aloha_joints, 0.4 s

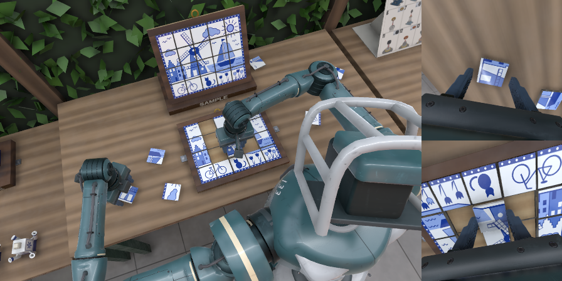R joints 88 8 -83 103 90 -97 105, 350 47 41, 0 0 -100, 17 99 0, 54. L joints 85 85 -81 108 91 -94 -111, 380 436 35, 0 0 -100, 72 -70 0, 69. Torso joints 265. Base. Camera 37 261 864, 40 -17 -90, -46 -89 -4
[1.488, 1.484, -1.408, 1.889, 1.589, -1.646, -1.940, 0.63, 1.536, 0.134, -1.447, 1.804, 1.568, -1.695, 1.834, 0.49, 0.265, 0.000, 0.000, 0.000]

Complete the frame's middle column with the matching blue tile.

[1.457, 1.481, -1.426, 1.890, 1.571, -1.610, -1.936, 0.63, 1.518, 0.139, -1.465, 1.808, 1.546, -1.680, 1.823, 0.42, 0.265, 0.000, 0.000, 0.000]
